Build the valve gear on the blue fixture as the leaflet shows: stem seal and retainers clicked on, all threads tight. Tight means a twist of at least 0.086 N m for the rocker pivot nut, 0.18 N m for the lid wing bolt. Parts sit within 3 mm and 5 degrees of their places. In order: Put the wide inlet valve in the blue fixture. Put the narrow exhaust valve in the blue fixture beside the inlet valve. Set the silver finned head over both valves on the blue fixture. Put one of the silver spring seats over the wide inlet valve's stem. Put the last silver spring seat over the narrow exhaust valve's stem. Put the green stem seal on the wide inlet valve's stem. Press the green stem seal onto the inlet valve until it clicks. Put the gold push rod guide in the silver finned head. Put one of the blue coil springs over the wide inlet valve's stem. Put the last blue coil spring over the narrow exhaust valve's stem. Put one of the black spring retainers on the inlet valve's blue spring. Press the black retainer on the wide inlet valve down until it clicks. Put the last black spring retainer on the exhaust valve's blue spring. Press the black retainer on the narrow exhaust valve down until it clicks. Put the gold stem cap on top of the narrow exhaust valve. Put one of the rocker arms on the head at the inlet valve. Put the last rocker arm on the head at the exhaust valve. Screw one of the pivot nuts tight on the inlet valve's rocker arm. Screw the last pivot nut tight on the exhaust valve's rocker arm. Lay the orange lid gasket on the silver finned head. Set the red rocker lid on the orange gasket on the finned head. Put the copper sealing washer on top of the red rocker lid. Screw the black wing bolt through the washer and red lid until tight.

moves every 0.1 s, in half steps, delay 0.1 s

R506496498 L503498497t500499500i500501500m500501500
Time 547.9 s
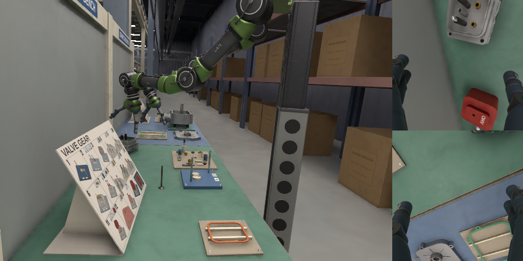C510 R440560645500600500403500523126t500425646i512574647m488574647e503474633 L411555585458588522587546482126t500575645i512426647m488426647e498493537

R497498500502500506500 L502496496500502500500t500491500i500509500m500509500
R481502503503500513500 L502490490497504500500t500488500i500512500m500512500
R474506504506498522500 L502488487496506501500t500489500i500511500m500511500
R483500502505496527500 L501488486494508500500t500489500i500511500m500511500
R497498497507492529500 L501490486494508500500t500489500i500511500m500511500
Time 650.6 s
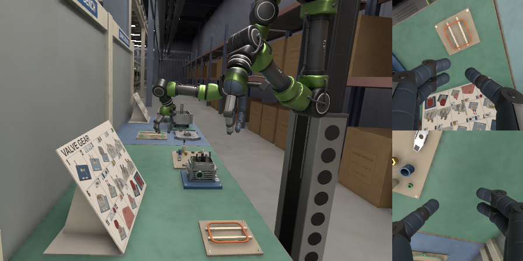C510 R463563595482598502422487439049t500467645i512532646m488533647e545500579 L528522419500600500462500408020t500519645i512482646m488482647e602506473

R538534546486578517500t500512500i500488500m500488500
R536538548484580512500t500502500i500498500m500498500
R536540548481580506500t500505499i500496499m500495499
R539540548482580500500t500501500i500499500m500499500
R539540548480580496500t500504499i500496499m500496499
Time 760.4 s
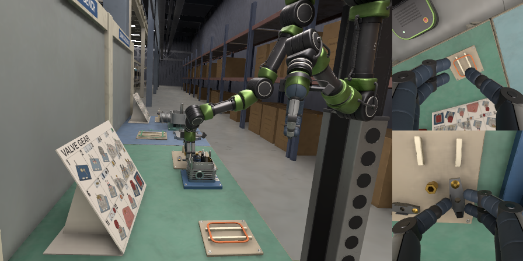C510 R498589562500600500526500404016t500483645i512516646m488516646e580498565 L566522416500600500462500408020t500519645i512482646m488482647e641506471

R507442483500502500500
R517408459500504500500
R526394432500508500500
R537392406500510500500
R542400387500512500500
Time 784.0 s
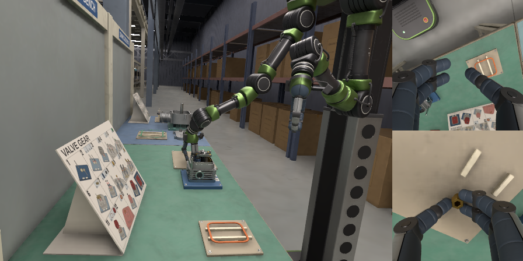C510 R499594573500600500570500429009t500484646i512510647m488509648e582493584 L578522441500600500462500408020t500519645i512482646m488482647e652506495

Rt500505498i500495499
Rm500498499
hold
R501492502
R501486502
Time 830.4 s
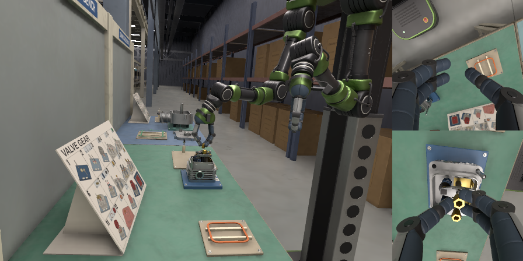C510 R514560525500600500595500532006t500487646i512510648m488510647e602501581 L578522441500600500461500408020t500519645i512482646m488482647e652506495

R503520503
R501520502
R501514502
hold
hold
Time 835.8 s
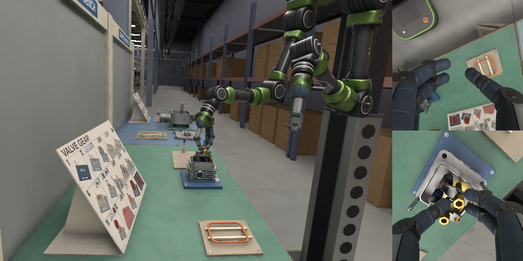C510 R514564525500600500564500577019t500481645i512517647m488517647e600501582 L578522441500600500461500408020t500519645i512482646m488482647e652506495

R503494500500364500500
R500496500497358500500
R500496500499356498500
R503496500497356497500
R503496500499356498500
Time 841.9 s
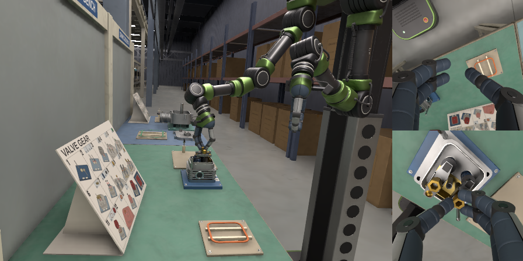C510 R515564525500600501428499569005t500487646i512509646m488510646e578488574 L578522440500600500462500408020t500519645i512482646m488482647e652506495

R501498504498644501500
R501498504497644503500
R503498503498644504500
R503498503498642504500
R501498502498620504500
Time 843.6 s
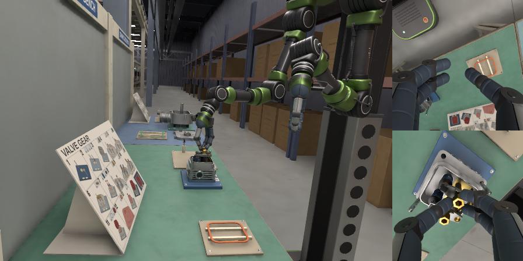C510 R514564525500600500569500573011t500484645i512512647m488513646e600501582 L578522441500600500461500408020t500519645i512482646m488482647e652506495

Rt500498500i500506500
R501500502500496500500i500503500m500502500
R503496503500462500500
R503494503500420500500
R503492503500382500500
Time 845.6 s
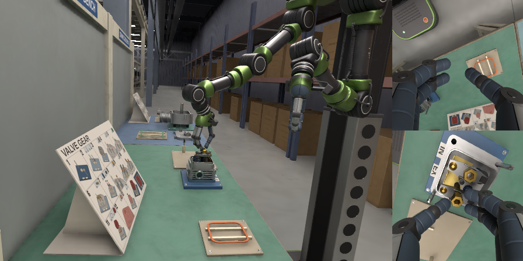C510 R514563526500600499427499432018t500482645i512518647m488517646e567472559 L578522440500600500461500408020t500519645i512482646m488482647e652506495

R501498504501356502500
R501498504501356502500
R500498503503356503500
R500498503503356503500
R500498503501356504500
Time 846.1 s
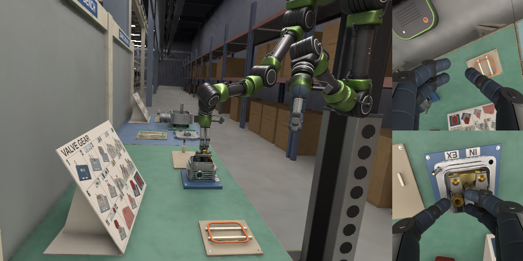C510 R514563526501600499520499402018t500482645i512518647m488517646e581484561 L578522440500600500462500408020t500519645i512482646m488482647e652506495

R500498503500356503500
R500500503500356503500
R500504503500360503500
R500504503498394504500
R500502503498438504500
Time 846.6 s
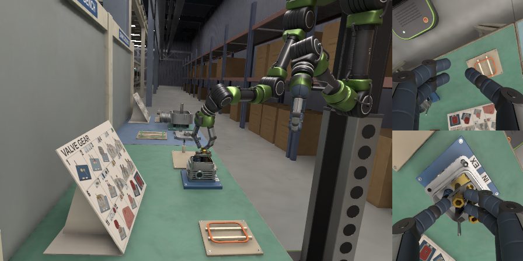C510 R514564526502600501593499464018t500482645i512518647m488517646e596496572 L578522440500600500461500408020t500519645i512482646m488482647e652506495

hold
hold
R503500500498498501500
hold
hold
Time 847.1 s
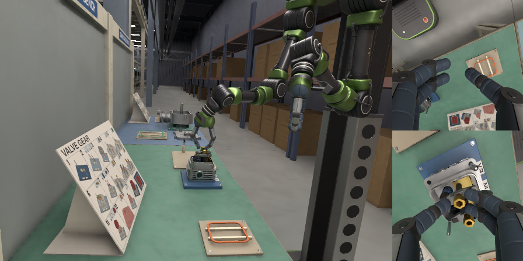C510 R514564526500600500598500482018t500482645i512518647m488517646e599499576 L578522440500600500461500408020t500519645i512482646m488482647e652506495

R501498502t500505500i500494500m500496500
hold
Rt500505500i500494500m500496500
Rt500505500i500494499m500496500
Rt500501500i500494500m500501500
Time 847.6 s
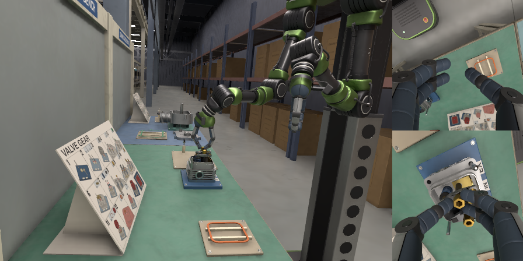C510 R514564526500600500598500482010t500486646i512512647m488513646e599499576 L578522441500600500461500408020t500519645i512482646m488482647e652506495

Rt500502499i500498499m500499499
Rt500505497i500496498m500496498
Rt500506497
R501498502500518500500
R504498502500558500500m500496499
R504498502500600500500
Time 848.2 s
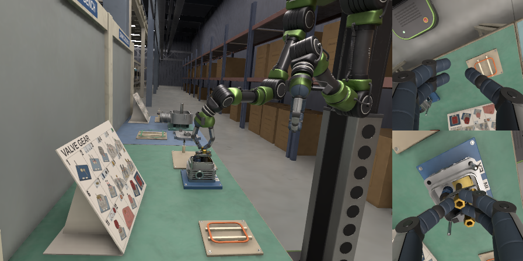C510 R514564526500600500597500478007t500488645i512510647m488512646e599499576 L578522441500600500461500408020t500519645i512482646m488482647e652506495

R504498502500630500500t500506498i500496498
R501498502500640500500t500507498m500496499
R501498502501644502500t500508497i500495498
R503496500501644502500m500496498
R503496500503644500500
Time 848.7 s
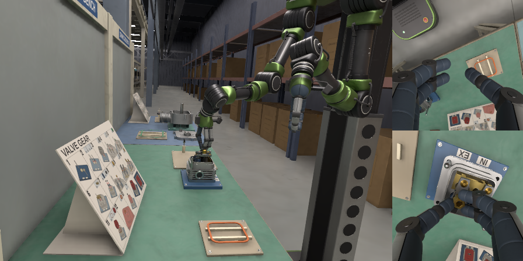C510 R514564526500600499543499410006t500488645i512510646m488511646e589491566 L578522441500600500461500408020t500519645i512482646m488482647e652506495

R503496500502644499500
R501496502502644499500m500496499
R501496502499644498500
R503496503499644498500
R503496503499646498500
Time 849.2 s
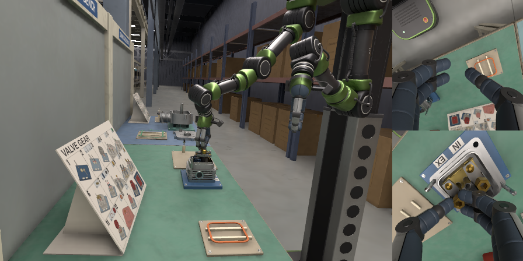C510 R515564526499600500446499416005t500487645i512509646m488511646e572475558 L578522440500600500461500408020t500519645i512482646m488482647e652506495

R503496503499646498500
R501496502499646498500
R501496502499644498500
R500496503499644498500
R500498503497644500500
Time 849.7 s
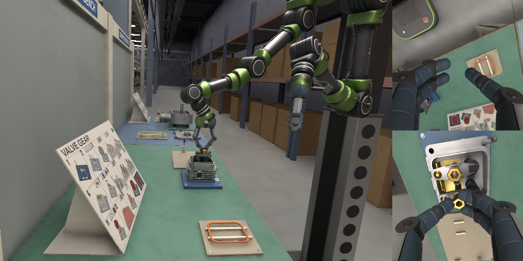C510 R515564525499600501400499502006t500487645i512509646m488511646e567475564 L578522440500600500462500408020t500519645i512482646m488482647e652506495

R500498503497644500500
R500496503497646500500
R501496504497646500500
R501496504498646501500
R501496504498644501500
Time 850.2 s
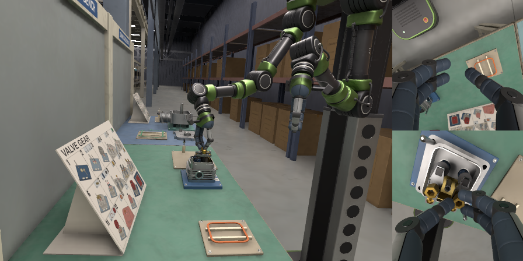C510 R514564525501600501449499586006t500487645i512509646m488511646e580490576 L578522440500600500462500408020t500519645i512482646m488482647e652506495

R501496504497644503500
R501496504497644503500
R501496504498642504500
R501496502498628504500
R501496502498586504500
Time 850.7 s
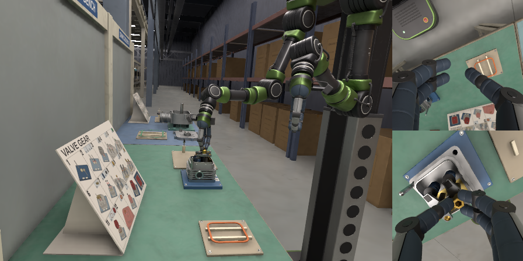C510 R514564525502600501545498589006t500487645i512509646m488510646e596499582 L578522440500600500462500408020t500519645i512482646m488482647e652506495

hold
hold
R503496503498504501500
hold
Ri500497499m500497499
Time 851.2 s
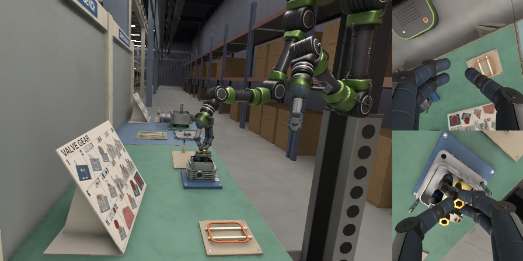C510 R514564525500600500568500573006t500487645i512509646m488510646e600501582 L578522441500600500461500408020t500519645i512482646m488482647e652506495

Rt500504499i500499500m500499500
Rt500499500i500501500m500501500
Rt500498500i500502500m500502500
Rt500497500i500503500m500503500
Rt500497500i500503500m500504500
Ri500503500
Rt500499500
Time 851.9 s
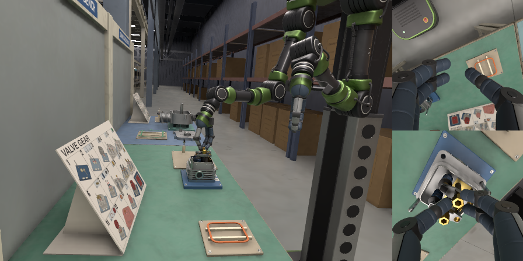C510 R514564526500600499569500573013t500483645i512513647m488514646e601501583 L578522441500600500461500408020t500519645i512482646m488482647e652506495

Ri500503500
R501496502500470500500i500503500m500501500
R503494500500428500500
R503492500500388500500m500501500
R501494502500366500500t500499500
R500494500498358501500
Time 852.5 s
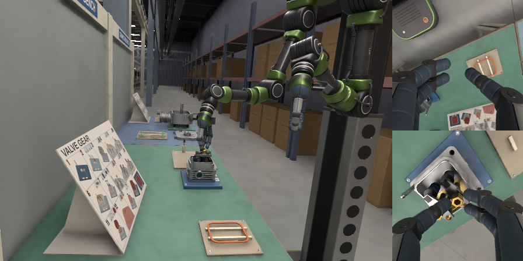C510 R515563526501600501535499594017t500482646i512516647m488516646e598500582 L578522441500600500461500408020t500519645i512482646m488482647e652506495

R501496502497356500500
R503496500499356498500
R503496500499356498500
R504496502500356497500
R504498502500356497500
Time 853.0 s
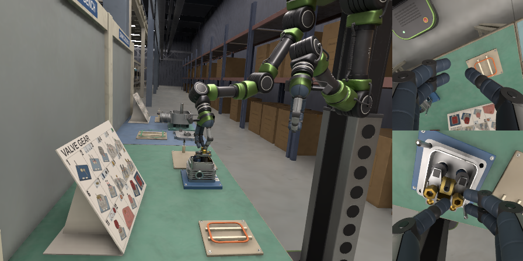C510 R514563526499600500438499579018t500482646i512517647m488517646e583492577 L578522441500600500461500408020t500519645i512482646m488482647e652506495

R503496503500356497500
R503496503500356497500
R505496503502356499500
R505496503502356499500
R505496503503356500500
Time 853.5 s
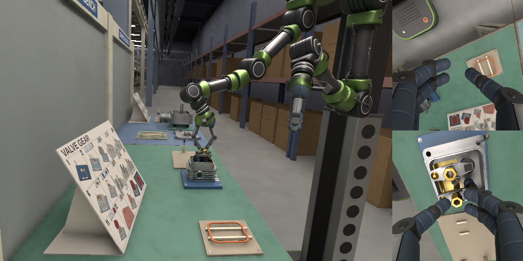C510 R514563526499600499401499489018t500482646i512517647m488517646e568477566 L578522440500600500461500408020t500519645i512482646m488482647e652506495

R504494505503354500500
R502496506503354500500
R501498504503354500500
R501498504501356502500
R501498504503356503500
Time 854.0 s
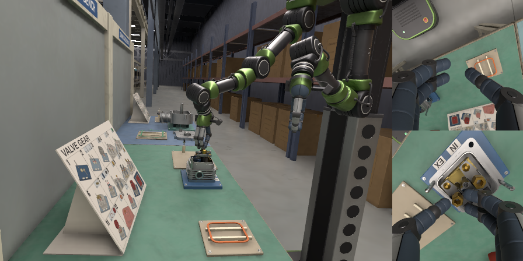C510 R514563526501600499458499409018t500482646i512517647m488517646e571475558 L578522440500600500461500408020t500519645i512482646m488482647e652506495

R501498504501356504500
R500498503501356504500
R500498503501356504500
R500498503500356503500
R500500503500354503500
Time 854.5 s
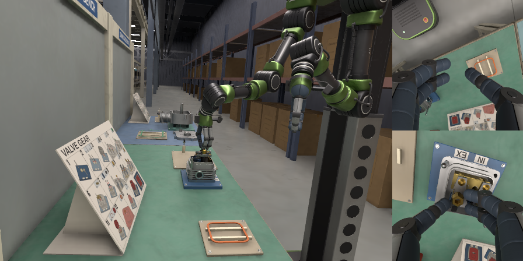C510 R514563526501600499555499416018t500482646i512517647m488517646e587490565 L578522440500600500462500408020t500519645i512482646m488482647e652506495

R497504503500356503500
R497504503500384506500
R497502503498428504500
R498500501498468504500
hold
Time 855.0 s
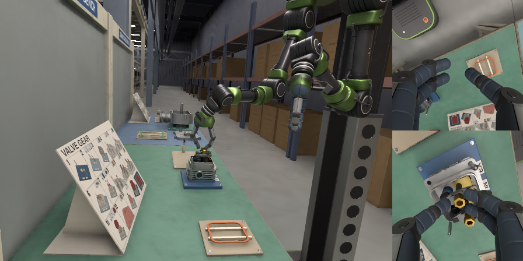C510 R514564526500600501598500482018t500482646i512517647m488517646e598498575 L578522441500600500462500408020t500519645i512482646m488482647e652506495

hold
hold
Rt500505500i500495500m500496500
hold
Rt500505500i500495500m500496500
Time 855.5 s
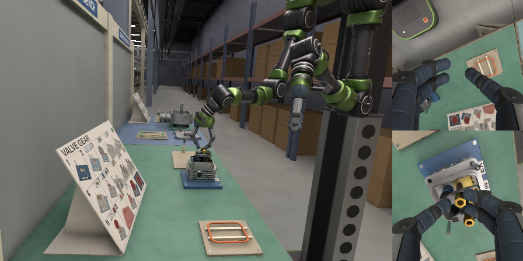C510 R513564526500600500599500484014t500484646i512515647m488515646e599499576 L578522440500600500461500408020t500519645i512482646m488482647e652506495

Rt500505500i500500499m500495500
Rt500505500i500501500m500495500
Rt500501500m500495500
Rm500494499
Rt500499499m500493499
Rm500493499
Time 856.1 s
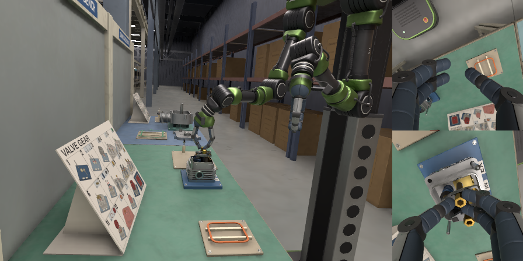C510 R514564526500600500599500484008t500487646i512515647m488511648e599499576 L578522440500600500462500408020t500519645i512482646m488482647e652506495

Rt500505498i500496499m500495498
Rt500513496i500491497m500491496
Rt500518492i500487494m500487493
R501498504500510500500t500516493i500488495
R504500505500550500500t500512495i500491497m500489495
R504498505500596500500
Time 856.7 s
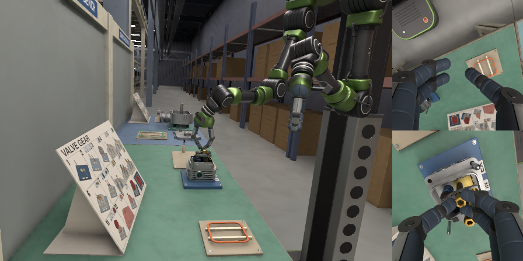C510 R513564526500600500598500482004t500490645i512512646m488510647e599499576 L578522440500600500462500408020t500519645i512482646m488482647e652506495

R505498506500630500500t500513494i500490496m500488495
R504498505500642500500t500513494i500491496
R505498503500646500500t500515493i500490496m500487494
R505498503503646500500t500516492i500489495m500486493
R505498503502646499500t500517491i500488495
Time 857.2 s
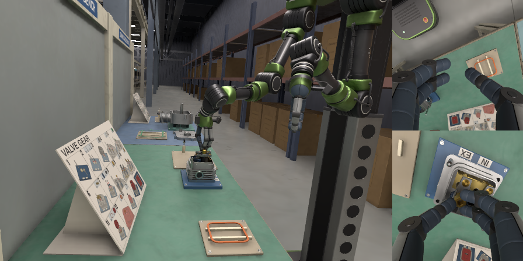C510 R514564526500600499547499412004t500490645i512512646m488509647e589492567 L578522441500600500461500408020t500519645i512482646m488482647e652506495

R507498502502646499500
R506498500502646499500
R506498500502648499500
R504498499499648498500
R504498499499648498500
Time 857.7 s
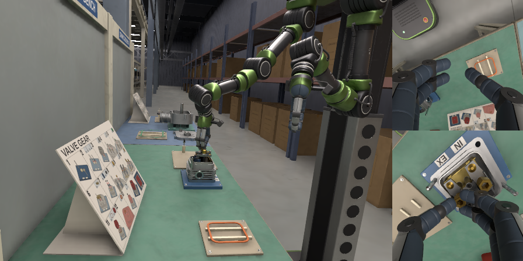C510 R515564526499600500448500415003t500490645i512512646m488509646e572476558 L578522441500600500461500408020t500519645i512482646m488482647e652506495

R504498499499648498500
R503498497499648498500
R503498497497648500500
R500498497497648500500
R500498497497648500500
